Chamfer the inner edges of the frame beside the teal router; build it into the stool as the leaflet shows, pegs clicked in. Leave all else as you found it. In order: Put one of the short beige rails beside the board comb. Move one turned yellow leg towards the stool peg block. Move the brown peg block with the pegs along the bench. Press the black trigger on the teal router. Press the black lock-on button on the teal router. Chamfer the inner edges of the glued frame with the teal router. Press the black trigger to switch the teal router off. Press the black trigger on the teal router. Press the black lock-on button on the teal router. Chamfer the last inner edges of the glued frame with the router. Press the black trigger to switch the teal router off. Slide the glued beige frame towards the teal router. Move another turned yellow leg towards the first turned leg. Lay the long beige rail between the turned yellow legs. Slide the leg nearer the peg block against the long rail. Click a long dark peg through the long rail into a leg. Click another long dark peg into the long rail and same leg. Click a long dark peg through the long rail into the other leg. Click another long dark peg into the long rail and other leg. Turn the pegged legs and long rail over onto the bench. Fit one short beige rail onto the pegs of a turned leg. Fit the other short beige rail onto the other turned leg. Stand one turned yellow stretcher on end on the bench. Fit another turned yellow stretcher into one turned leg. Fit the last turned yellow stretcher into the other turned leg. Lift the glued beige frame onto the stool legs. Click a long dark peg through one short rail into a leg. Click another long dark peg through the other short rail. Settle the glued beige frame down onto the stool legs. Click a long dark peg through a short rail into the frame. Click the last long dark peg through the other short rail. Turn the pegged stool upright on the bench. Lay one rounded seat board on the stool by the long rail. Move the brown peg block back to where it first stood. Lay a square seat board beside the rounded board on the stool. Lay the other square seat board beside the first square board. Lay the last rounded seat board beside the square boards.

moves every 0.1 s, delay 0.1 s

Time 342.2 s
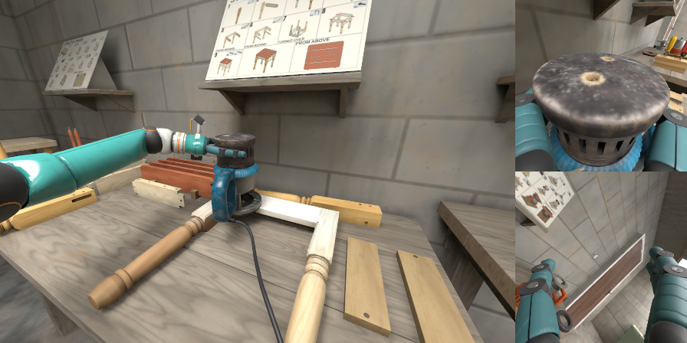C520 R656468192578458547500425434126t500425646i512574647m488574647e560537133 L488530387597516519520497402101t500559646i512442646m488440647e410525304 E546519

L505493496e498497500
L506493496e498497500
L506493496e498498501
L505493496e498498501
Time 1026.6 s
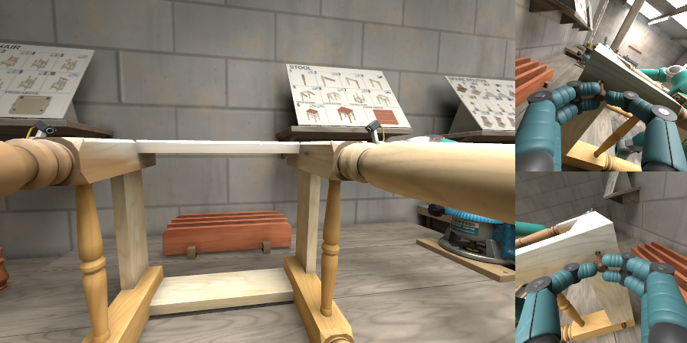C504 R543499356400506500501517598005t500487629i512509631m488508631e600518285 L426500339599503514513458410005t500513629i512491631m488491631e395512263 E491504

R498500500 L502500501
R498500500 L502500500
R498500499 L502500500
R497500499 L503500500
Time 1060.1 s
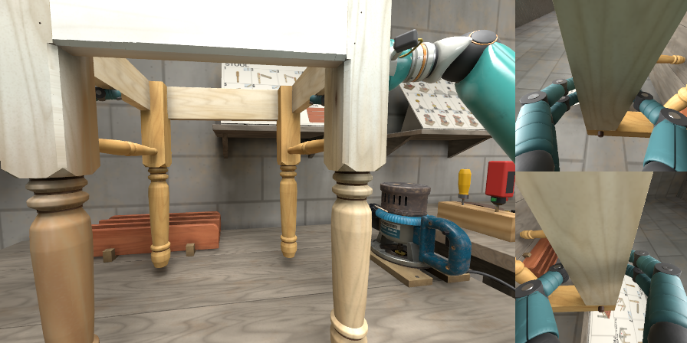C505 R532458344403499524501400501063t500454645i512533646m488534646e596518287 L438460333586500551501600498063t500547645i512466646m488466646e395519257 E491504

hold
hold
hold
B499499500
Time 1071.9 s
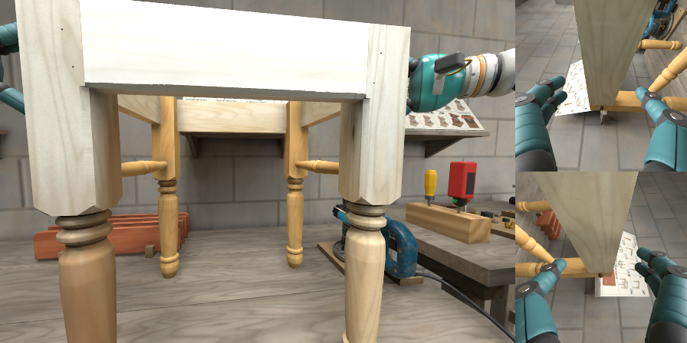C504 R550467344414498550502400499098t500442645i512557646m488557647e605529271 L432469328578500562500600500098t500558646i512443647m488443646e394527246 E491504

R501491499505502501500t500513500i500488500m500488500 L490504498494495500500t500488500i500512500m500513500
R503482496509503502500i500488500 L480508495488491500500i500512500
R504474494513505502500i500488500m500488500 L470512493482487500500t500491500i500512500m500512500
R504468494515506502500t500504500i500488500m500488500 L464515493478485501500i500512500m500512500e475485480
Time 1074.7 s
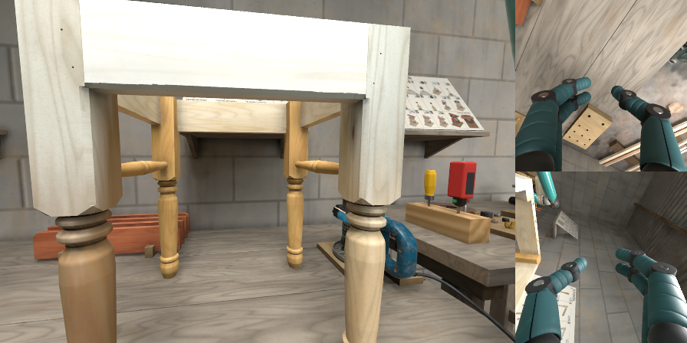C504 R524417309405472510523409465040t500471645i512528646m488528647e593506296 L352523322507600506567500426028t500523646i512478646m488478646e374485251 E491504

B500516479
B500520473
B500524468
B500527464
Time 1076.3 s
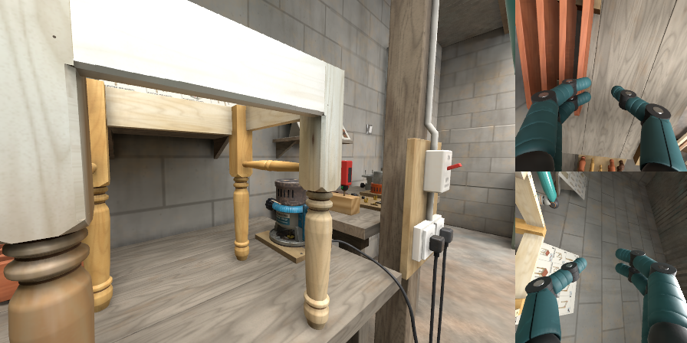C504 R524417309404472510523409465040t500471645i512528646m488528647e594506296 L352523322507600507567500426028t500523646i512478646m488478646e375485252 E491504

B500521470
B500517476
B500514482
B500510488
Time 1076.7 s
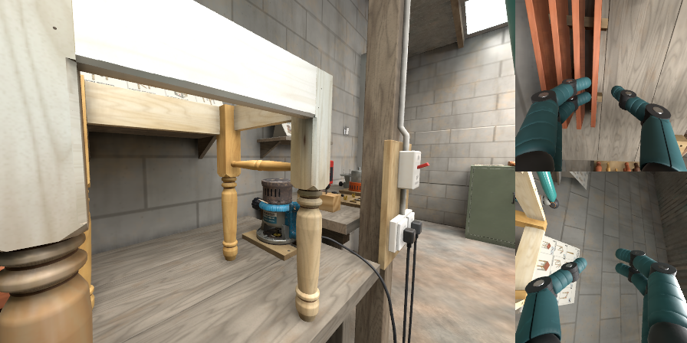C504 R524417309404472510523409465040t500471645i512528646m488528647e594506296 L352523322507600506567500426028t500523646i512478646m488478646e375485252 E491504

B500504494
hold
hold
hold
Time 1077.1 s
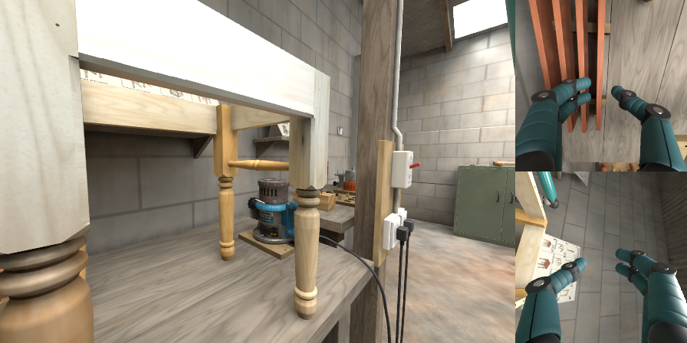C504 R524417309404472510523409465040t500471645i512528646m488528647e594506296 L352523322507600507567500426028t500523646i512478646m488478646e375485252 E491504

hold
E503500
E520500
E548501
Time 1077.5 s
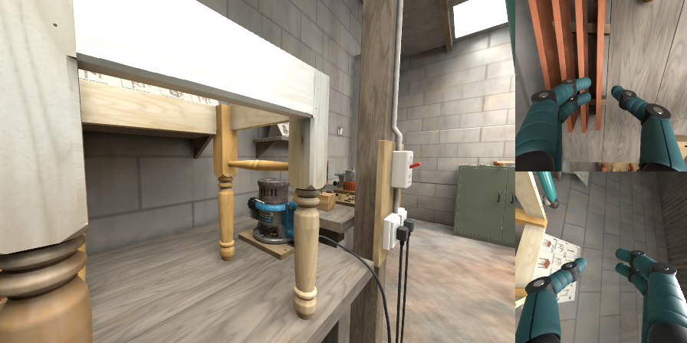C504 R524417309404472510523409465040t500471645i512528646m488528647e594506296 L353523323507600507567500425028t500523646i512478646m488478646e375485252 E491504

E582501
E610502
E629502
E633502
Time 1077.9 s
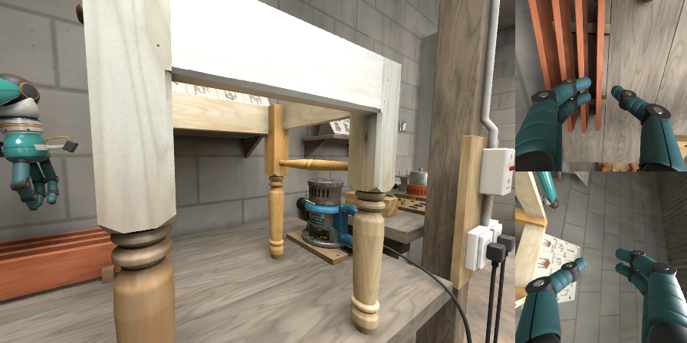C505 R548416299412472537512409460040t500471645i512528646m488528647e610506266 L387523362509600504542500409028t500523646i512478646m488478646e388485288 E508505

E622502
E599502
E564501
hold
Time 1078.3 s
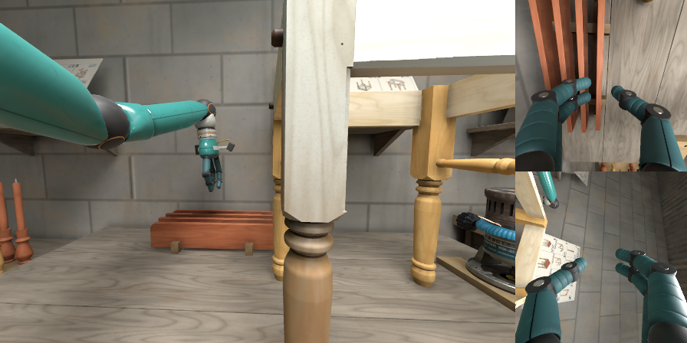C505 R579416264444472578489409460040t500471645i512528646m488528647e615506204 L475523401510600499489500401028t500523646i512478646m488478646e437485338 E539505

hold
hold
hold
hold
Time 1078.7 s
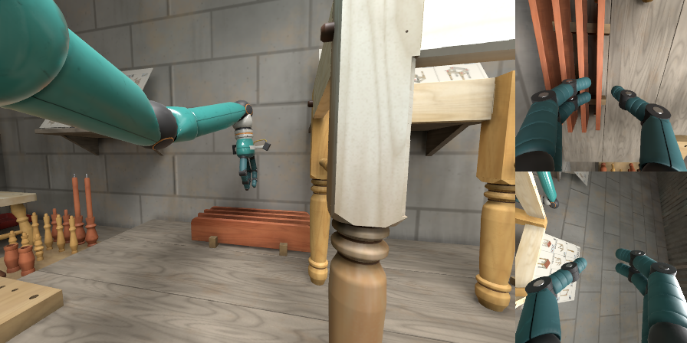C505 R583416255453472584485409461040t500471645i512528646m488528647e612506191 L495523403509600498477500403028t500523646i512478646m488478646e450485344 E546505

hold
L499522500
L498544501500499500500
L498553501500498500500
L498547501501498500500
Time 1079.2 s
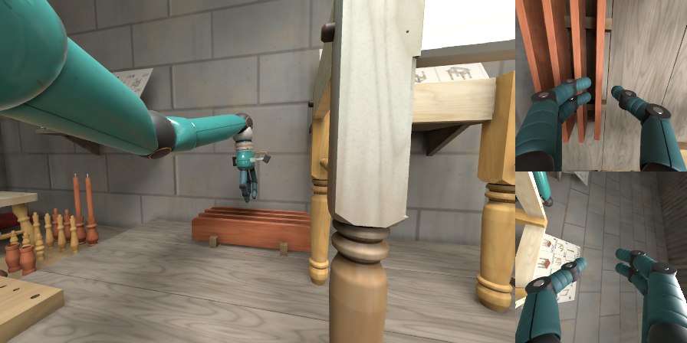C505 R583416255453472584485409461040t500471645i512528646m488528647e612506191 L494535404509600498478500402028t500523646i512478646m488478646e449489344 E546505

L498529500
hold
L500500500500500500500
hold
L501502500
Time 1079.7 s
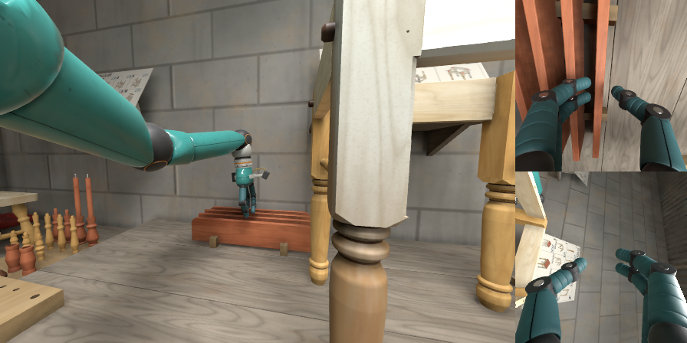C505 R583416255453472584485409461040t500471645i512528646m488528647e612505191 L494546404509600499480501402028t500523646i512478646m488478646e448495342 E546505

L501510500498500500500
L502518499497500500500
L502519499
L500516500
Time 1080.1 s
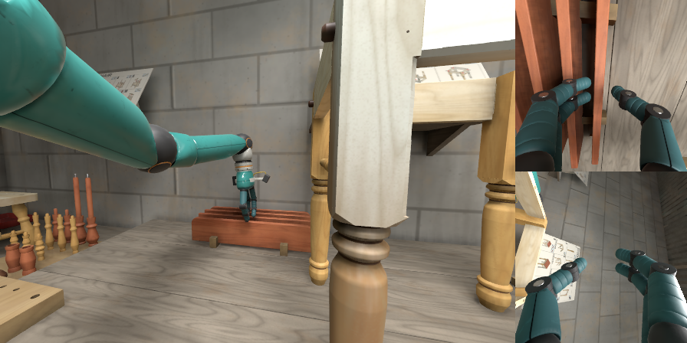C505 R583416255453472584485409461040t500471645i512528646m488528647e612506191 L494550403509599496479498402028t500523646i512478646m488478646e451496342 E546505

L499513500
L500509500
L500505500
hold
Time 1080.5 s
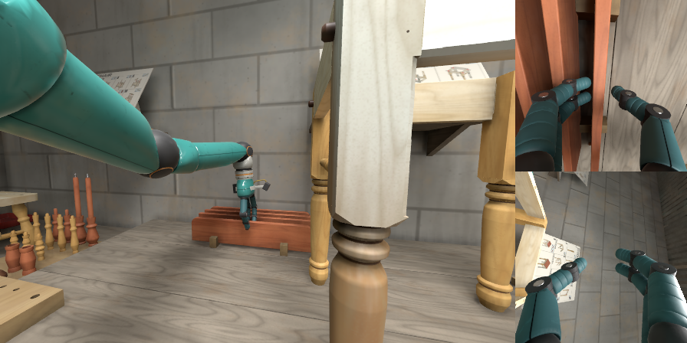C505 R583416255453472584485409461040t500471645i512528646m488528647e612506191 L494556403509600496479498402028t500523646i512478646m488478646e451499341 E546505

hold
Lm500499501
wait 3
L500499500m500499500
hold
hold
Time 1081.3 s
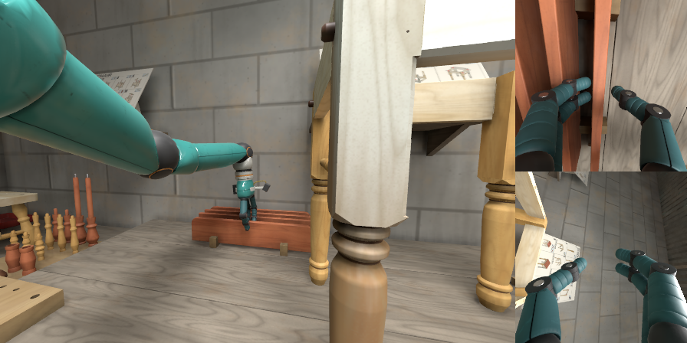C505 R583416255453472584485409461040t500471645i512528646m488528647e612506191 L494556403509600496479498402028t500523646i512478646m488478647e451499341 E546505

hold
L501500501t500494500i500505500m500505500
hold
Lt500494500i500505500m500506500
L500501501t500494500i500505500m500506500
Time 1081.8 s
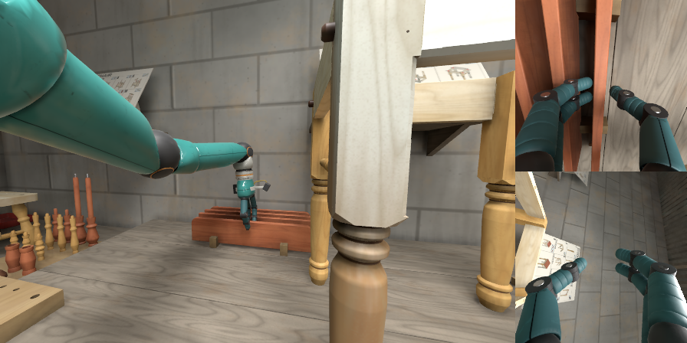C505 R583416255453472584485409461040t500471645i512528646m488528647e612506191 L495556404509600496479498402021t500519646i512481647m488481647e452499341 E546505

Lt500494500i500505500m500506500
Lt500494500i500505500m500501500
L500500500t500494498i500504499m500505498
Lt500483492i500512495m500514494
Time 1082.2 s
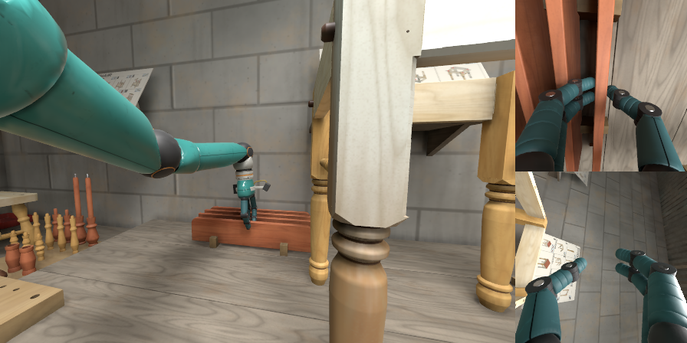C505 R583416255453472584485409461040t500471645i512528646m488528647e612506191 L495556404509600496479498402013t500514647i512485647m488484648e452498341 E546505

Lt500474485i500521490m500523489
Lt500471482i500524488m500526487
Lm500526488
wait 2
L500485500
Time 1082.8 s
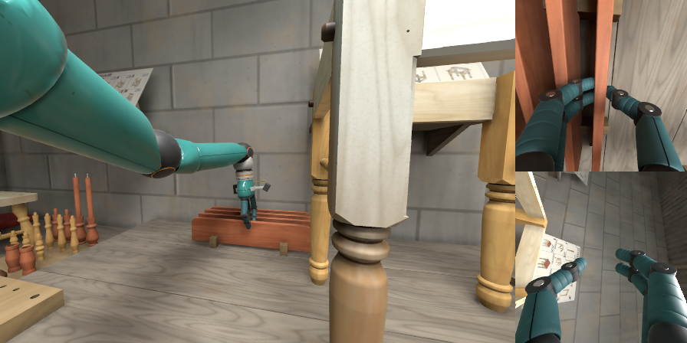C505 R583416255453472584485409461040t500471645i512528646m488528647e612506191 L495556404509600496479498402009t500512645i512486646m488485647e452498341 E546505

L500468500
L500454500
R499500500 L499451498499500499500
R495502505500501498500 L498462494496495496500
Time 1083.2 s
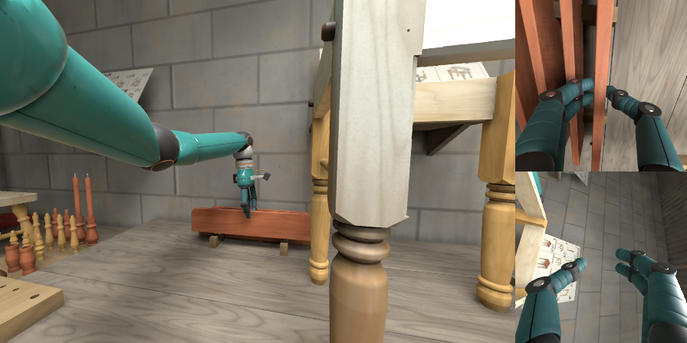C505 R583416255453472584485409461040t500471645i512528646m488528647e612505191 L495544404509600496479498402009t500512645i512486646m488485647e451494342 E546505

R489504510500501495500 L497479489492489492500
R483505514500501493500 L494493486489484488500
R480506516500501492500 L493499484487480485500
R480506516500502492500 L492497485487479484500e469512491
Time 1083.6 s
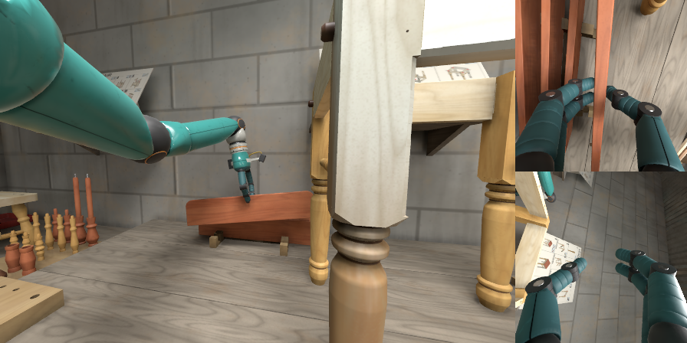C505 R578418259453475584478410461040t500471645i512528646m488528647e612504192 L494533399522597488494490401009t500512645i512486646m488485647e445492342 E546505

R480506516500502492500 L492489487488479484500
R480506516500502492500 L491478489489479483500
R480506517500502492500 L491470490489479483500
R479505517501501493500 L492459491490480482500
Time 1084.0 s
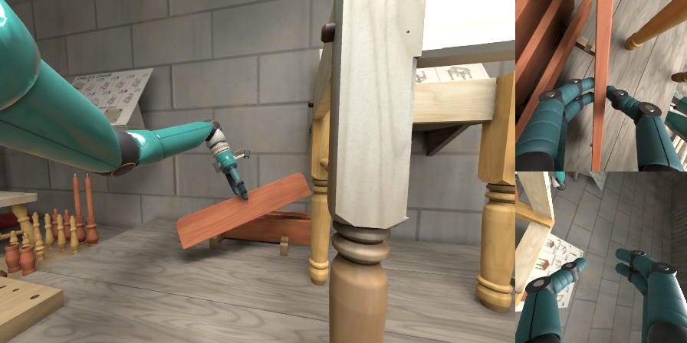C505 R569421267452481586467414463040t500471645i512528646m488528647e613502196 L491529393550585483520470407009t500512645i512486646m488485647e431498338 E546505

R480506516501501494500 L493452491492481483500
R479505516500502494500 L495446490494483483500
R479504517500502494500 L497444488495486484500
R480504517501501496500 L499446486496489485500
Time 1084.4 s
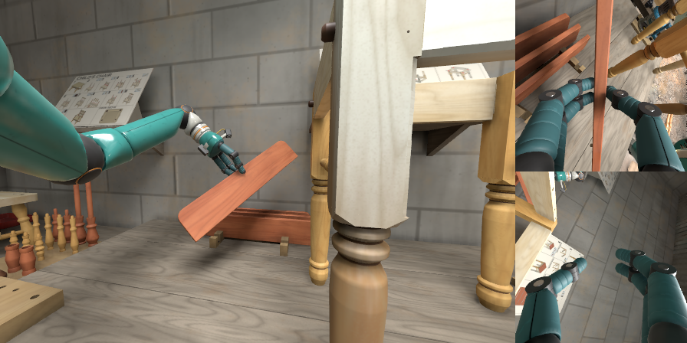C505 R560423275453486587457418463040t500471645i512528646m488528647e613498201 L489508389574567493535452420009t500512645i512485646m488485647e419501331 E546505

R481504518501501497500 L502446484497491486500
R481504518500502498500 L503447480497493487500
R481503519499502499500 L504448477498495487500
R482503519 L504451475499497487500
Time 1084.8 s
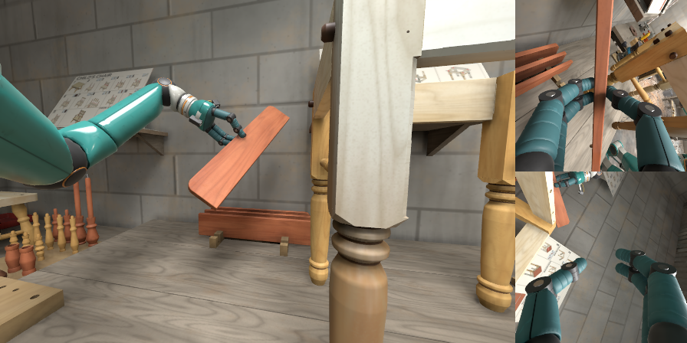C505 R551425283454488588452420463040t500471645i512528646m488528647e611495209 L489483382587549502535440428009t500512645i512485646m488485647e414502328 E546505

R483503521499502501500 L505451472499498488500
R484503521498502503500 L507454468499499489500
R484503521497501505500e485501525 L507455465500500489500
R486505523496502506500 L507458462500501489500
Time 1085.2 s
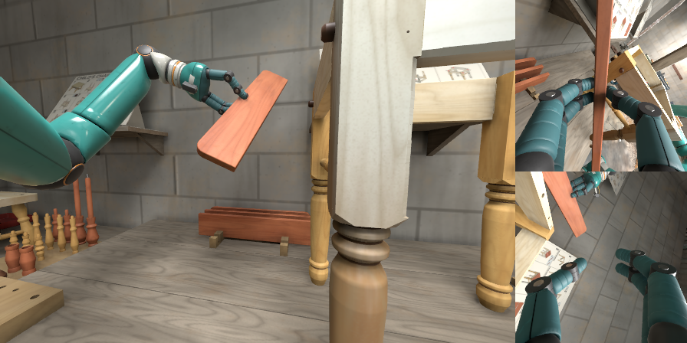C505 R543426293456489589452419466040t500471645i512528646m488528647e607493218 L492462369594533505527434430009t500512645i512485646m488485647e413502328 E546505

R487505523496502507500 L507461461500502489500t500473484i500525488
R488505523496502508500 L507465460500503490500
R489506522495502508500 L508469461499504490500
R493503513 L513479470493510489500
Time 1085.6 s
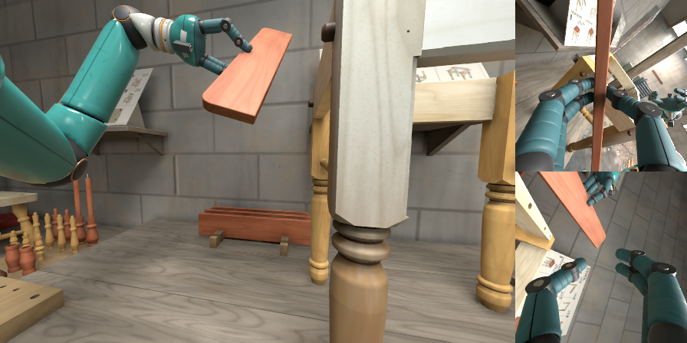C505 R538429303459490591461412473040t500471645i512528646m488528647e600494228 L495444352598518503515431429009t500512645i512486646m488485647e414501329 E546505

R497499504 L520487478486517488500e523512508
R500498500 L525490483483521490500
R500497499 L526489485484523491500
R499496499501500499500 L527486485485524492500
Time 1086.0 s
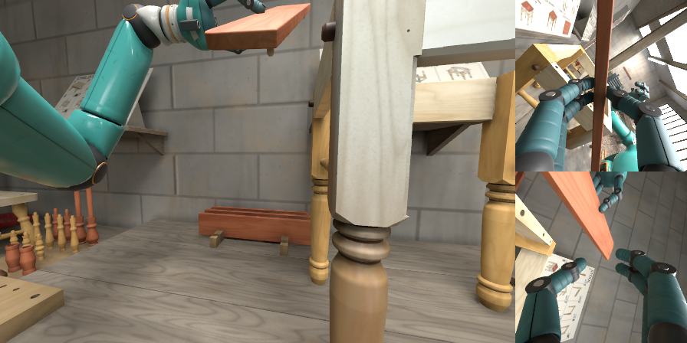C505 R536429307460491591464410476040t500471645i512528646m488528647e597494231 L503436340598501479489419443009t500512645i512486646m488485647e422503332 E546505

R499497499 L528484485486524494500
R500498499 L524486486489520496500
R500498499 L518489489492515498500
R499499499 L509493494496508499500
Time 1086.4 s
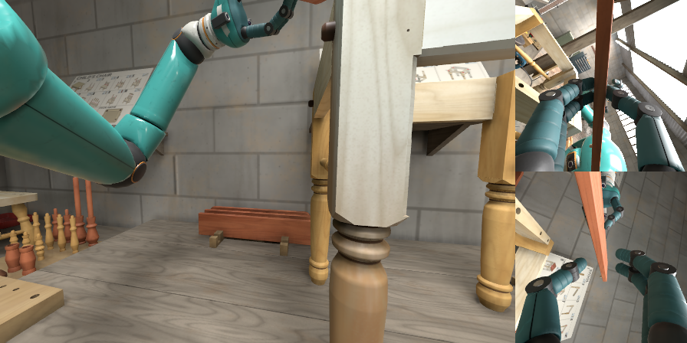C505 R536428307460491591463410475040t500471645i512528646m488528647e597493232 L515429333584486448466411469009t500512645i512486646m488485647e438503338 E546505

L502497498
hold
L500500500
hold
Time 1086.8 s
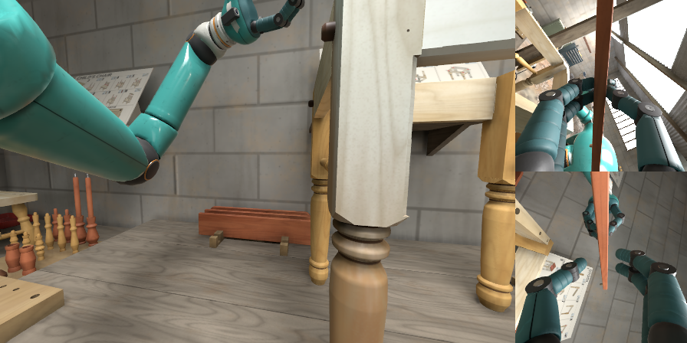C505 R535427306460491591463410475040t500471645i512528646m488528647e597493232 L517428331580483443463411474009t500512645i512486646m488485647e442502339 E546505

hold
hold
R501500499
hold
hold
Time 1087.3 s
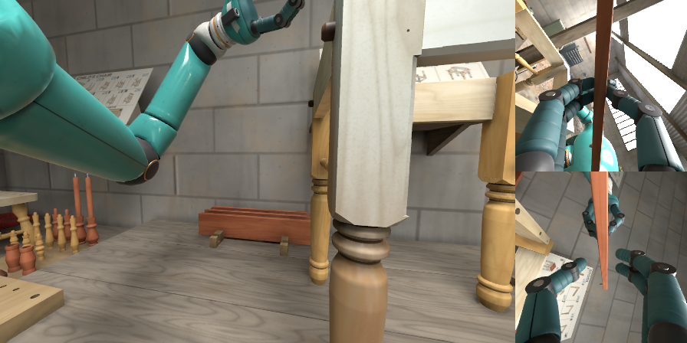C505 R536427306460491591463410475040t500471645i512528646m488528647e598493232 L517428331581483443463411474009t500512645i512486646m488485647e442502339 E546505

hold
Re508493494
Re521478482
R501500500e528466474
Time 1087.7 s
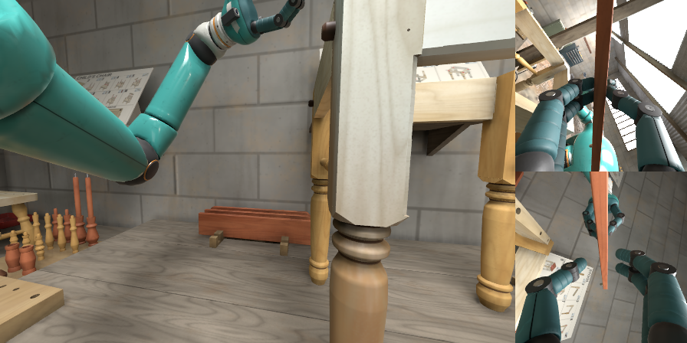C505 R536427306460491591463410475040t500471645i512528646m488528647e599491231 L517428331581483443463411474009t500512645i512486646m488485647e442502339 E546505

Re526461472
R501501500500500500500e521460473
R501500500e517459473
Re512459475
